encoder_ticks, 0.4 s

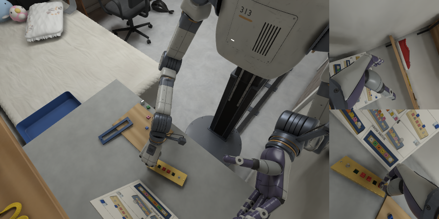R joints 15 15 -39 89 5 -59 27, 530 -73 821, 0 0 -100, 97 24 0, 0, tips 14 41 124, 18 49 125, 7 44 66, -10 42 59, -21 41 54. L joints 3 19 -9 142 -7 -57 131, 526 192 1256, 79 -59 14, -61 -75 26, 96, tips 15 12 123, 21 -106 124, 4 -106 125, -13 -107 122, -28 -104 102. Torso joints 837. Base. Camera 652 135 1642, -37 -38 -85, -68 73 -3
2222,2218,1606,3066,2106,1381,2360,0,14,41,124,18,49,125,7,44,66,-10,42,59,-21,41,54,2084,2264,1948,3660,1971,1400,3533,96,15,12,123,21,-106,124,4,-106,125,-13,-107,122,-28,-104,102,837,0,0,2048

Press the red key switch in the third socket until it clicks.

2234,2181,1565,3068,2062,1347,2407,0,16,50,121,19,42,122,7,45,64,-10,43,57,-22,42,51,2085,2263,1946,3659,1969,1400,3533,96,15,12,123,21,-106,124,4,-106,125,-13,-107,122,-28,-104,102,838,0,0,2048
